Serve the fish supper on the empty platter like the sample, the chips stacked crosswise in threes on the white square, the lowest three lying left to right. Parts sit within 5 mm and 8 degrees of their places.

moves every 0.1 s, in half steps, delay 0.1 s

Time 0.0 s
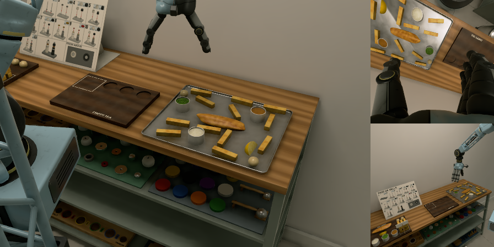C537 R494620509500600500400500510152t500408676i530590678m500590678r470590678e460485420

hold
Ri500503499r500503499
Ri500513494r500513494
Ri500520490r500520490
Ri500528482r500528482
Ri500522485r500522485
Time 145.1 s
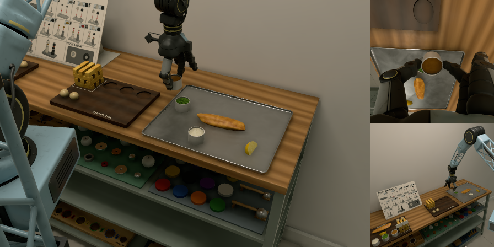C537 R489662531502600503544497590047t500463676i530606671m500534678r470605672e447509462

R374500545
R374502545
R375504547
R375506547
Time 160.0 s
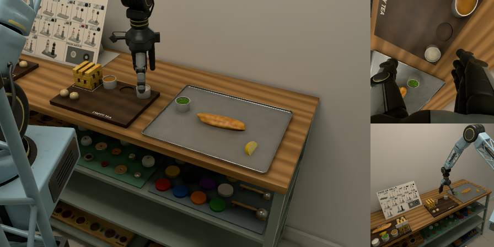C537 R464659536500600504498496600137t500404673i530566686m500564686r470566686e438504460

R556494458494566502500t500509502i500487501m500487501r500487501
R553496460494568502500t500510502i500487500m500487500r500487500
R548498464494568502500t500512502i500487500m500487500r500487500
R545498466495568503500t500508502i500487500m500487500r500487500
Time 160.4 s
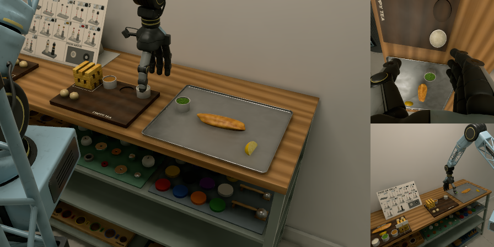C537 R475656528500600500539500592114t500412674i530551687m500549687r470551687e438502459

R544498469497568502500t500504501i500487499m500487499r500487499
R542498470497568502500t500500501i500487499m500487499r500487499
R538500470497566502500t500498500i500487498m500487498r500488498
R539500472496566505500i500488498m500488498r500488498
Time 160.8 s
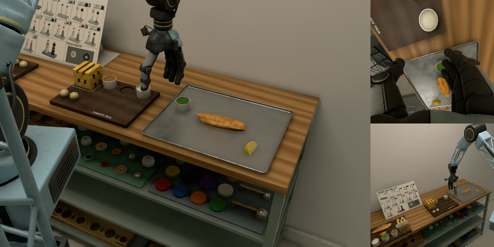C537 R483656521497600498577503564092t500419676i530535686m500534687r470535686e438503459

R539500472498568504500i500488498m500488498r500488498
R539500472499568506500i500488497m500488497r500488497
R536500471499568506500i500488497m500489497r500488497
R537498473499566506500i500489497m500492498r500488497
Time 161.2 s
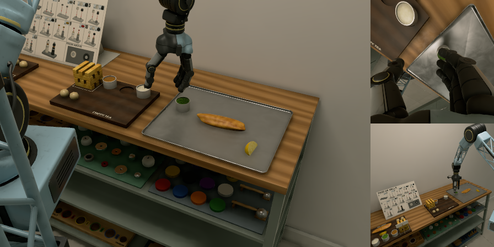C537 R491656516493600499597507522079t500417676i530521684m500520684r470521684e440504460

R537498473501566504500i500491497m500494498r500490497
R536500471501568504500i500494497m500495498r500493497
R536500471502568503500i500496498m500497498
R536502471502568503500i500497498m500497498r500497498
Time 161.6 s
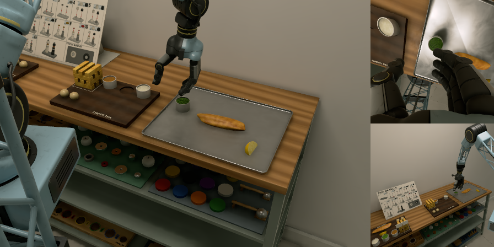C537 R498656510490599503596511475070t500417676i530509680m500511682r470509680e442504459

R536502471502566503500i500497498m500498498r500497498e504502499
R538502470503568505500i500497498m500498498r500497498
R538504470503568505500i500497498m500497498r500497498
R537504469504568502500i500497498m500497498r500498498
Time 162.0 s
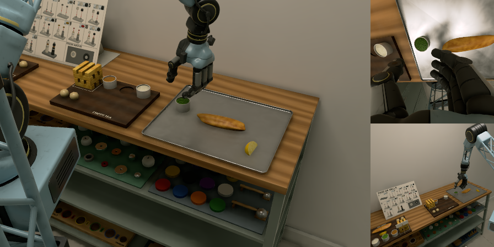C537 R506656505490599510574514434067t500417676i530506678m500507679r470505678e444504459

R538506467504566502500i500498498m500497498r500498498
R538508467504566502500i500498498m500497498r500498498
R543510467506568501500i500498498m500498498r500498498
R543514467504568499500i500498498m500498498r500498498
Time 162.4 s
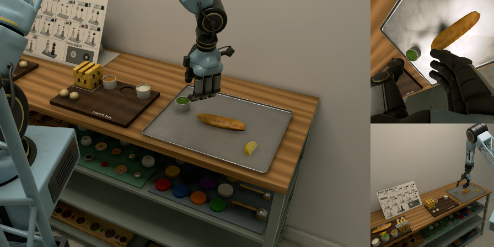C537 R513658498493598516535518408063t500417676i530503676m500504677r470503675e446504458

R545518463504568499500i500498498m500498498r500498498
R550528460504566499500i500498498m500498498r500498498
R552546459504560499500i500498497m500498497r500498497
R548560461503550498500i500498497m500498497r500498497
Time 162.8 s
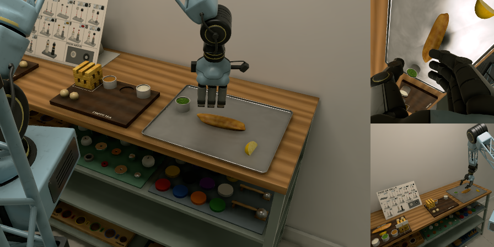C537 R523661491502598521489521403061t500417676i530500673m500502674r470500673e449506458

R533564474502532499500i500498497m500498497r500498497e536540522
R516558487502516499500i500497497m500497497r500498497
R505536497i500497497m500497497r500497497
R502514499i500497497m500497497r500497497
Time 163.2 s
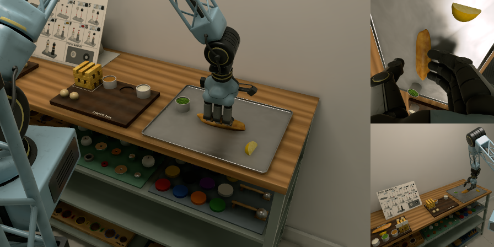C537 R530673486507597521465523409058t500417676i530498669m500499670r470497669e457514462

Ri500498497m500497497
Rm500498497r500499498
R498500501
hold
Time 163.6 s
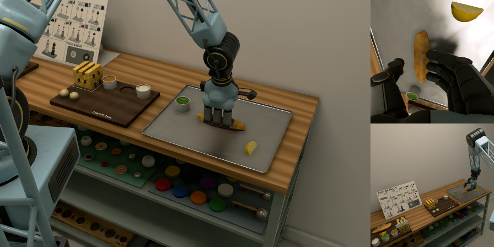C537 R530675486508597522464523409054t500417676i530495666m500495666r470494666e458515462

Rt500498500
R499510498
R498520497
R499530496
R501532497499502498500
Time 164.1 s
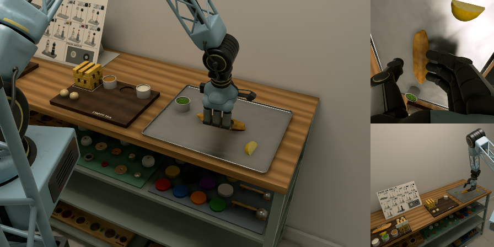C537 R530677485508597521465523409056t500416676i530495666m500495666r470494665e459516462

R500532500
R498528501
R500518500
R502510499
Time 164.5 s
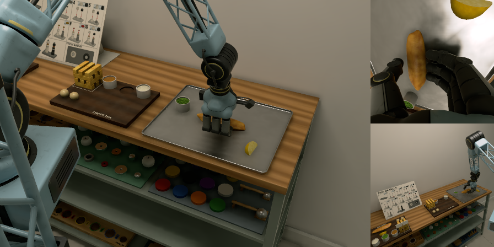C537 R530683485509597521464522409056t500415676i530495666m500495666r470494665e462519464

hold
hold
Rt500504500
Rt500511503m500499500r500500501
hold
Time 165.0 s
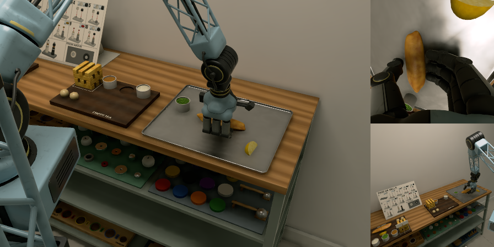C537 R530685485509597521464523409055t500416676i530494665m500494665r470494665e462520464

Rt500511502
Rt500511502
Rt500511502m500501500
Rt500511502i500499500r500501501
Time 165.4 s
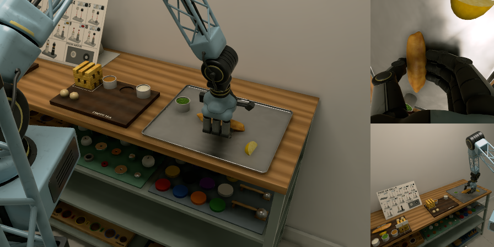C537 R530685485509597521464523409043t500427678i530494665m500494665r470494665e463520464

Rt500511502m500501500
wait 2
R499500498
R499498498
R499494498
R500490500i500499498m500497499r500498498
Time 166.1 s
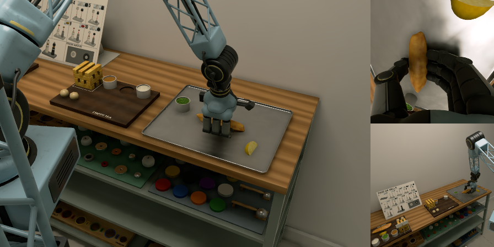C537 R530684485509597521464523410041t500432680i530495666m500496666r470495666e462520464

R500484500i500498498
R500476500m500496499
R497464499i500497498m500496498r500496497
R491452501i500496498r500495497
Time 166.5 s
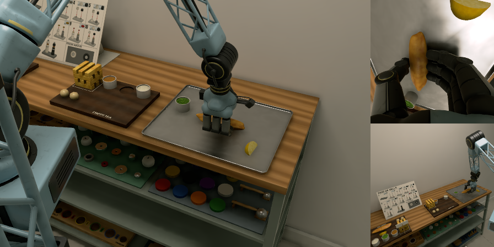C537 R530682485509597521464523409039t500433680i530495665m500495666r470496666e461518463

R464442507m500496497
R435438514
R402448522
R384462524
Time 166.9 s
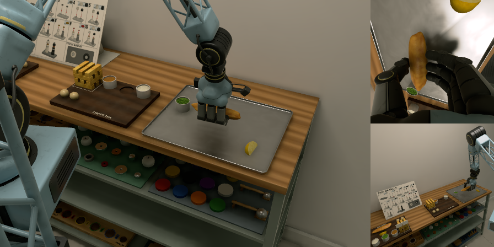C537 R524671486509597521464523410038t500433680i530494665m500494665r470495666e452509460

R372476524e415458487
R371484525e417464487
R371492525e423472489
R372496527e429476487
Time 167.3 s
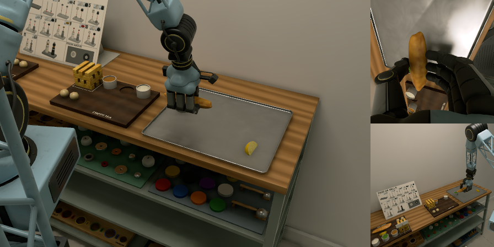C537 R496665492509597521464523410038t500433680i530494665m500494665r470495666e431498456

R372498524e430480489
R371500525e431482490
R371504525e432488492
R372508527501500502500e433492494
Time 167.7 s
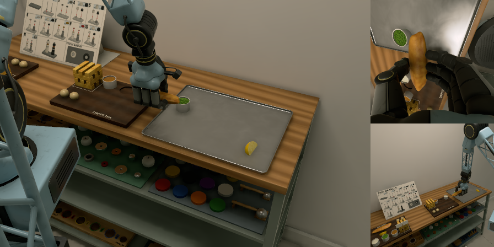C537 R474665496509597521464523409038t500433680i530494665m500494665r470495666e421495455

R371512525
R375518525
R390528522
R408538517e471520521
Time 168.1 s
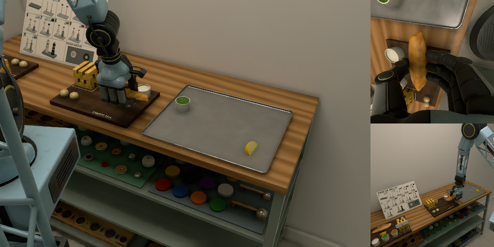C537 R448667501509597521464523410038t500433680i530494665m500494665r470495666e407495454

R441544512e469532533
R468544506501498502500e453540538
R491530504e461532528
R498510501e479514512
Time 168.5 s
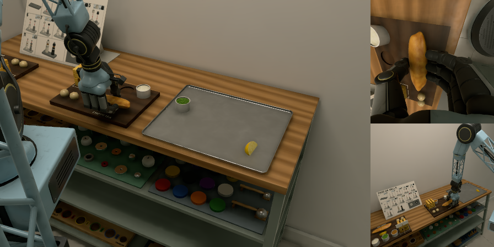C537 R435676504509597521464523409038t500433680i530494665m500494665r470495666e400500460

hold
hold
hold
R501504497504500499500
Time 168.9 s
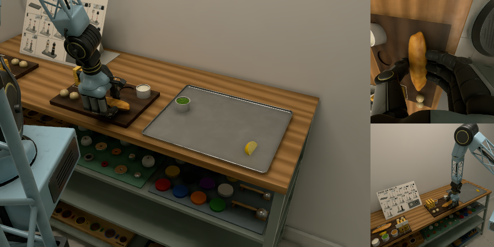C537 R434677504508597521464523409038t500433680i530494665m500494665r470495666e397502461

R502506496509498496500
R501506497513496494500e408536513
R501506502511498495500
R504510499
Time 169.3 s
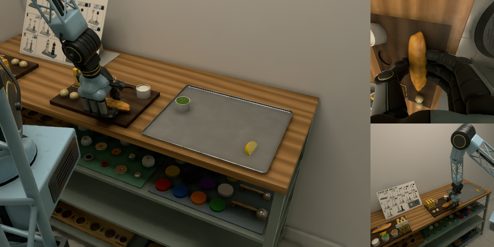C537 R434678504510596526466528410038t500432680i530493665m500494665r470495666e387506463

R503514501502500499500
R498512501
R499508498
R502504499502500499500
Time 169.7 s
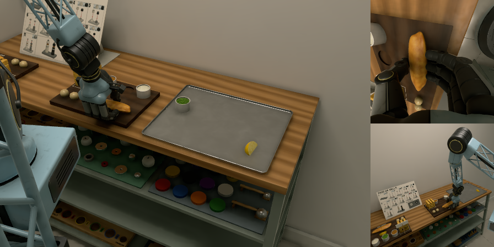C537 R435681504511595528467530411038t500432680i530493665m500494665r470495666e381511465

hold
hold
R500500500i500501501m500501501
Ri500502501
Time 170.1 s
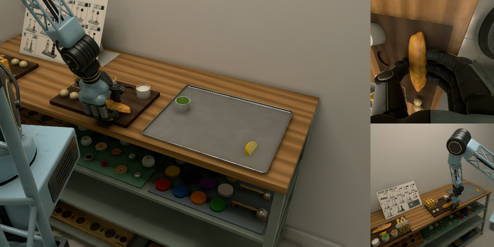C537 R435681504511595529467531411038t500432680i530494665m500494665r470494665e380512466

hold
Ri500502501
R500502500
Ri500501501
R500504500
hold
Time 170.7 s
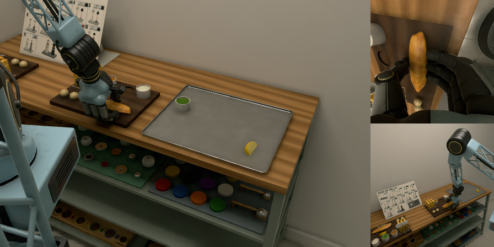C537 R435681504511595529467531411039t500433680i530495666m500495666r470494666e380512466

hold
Rt500491498i500501500r500501500
Rr500500501
Rt500491498r500500501
Rt500491497
Rt500494499i500501501r500501500
